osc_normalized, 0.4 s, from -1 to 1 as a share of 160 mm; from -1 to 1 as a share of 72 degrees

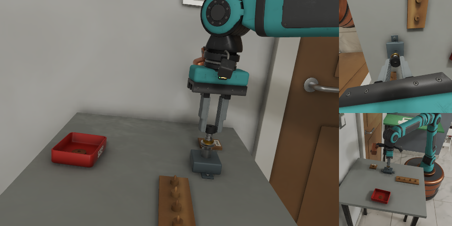R 572 -573 93, 0 0 -100, 100 -4 0, 24. Camera 825 17 293, -25 -93 -27, -97 23 11

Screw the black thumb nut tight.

[0.000, -0.001, 0.000, -0.001, -0.001, -0.610, 1.00]
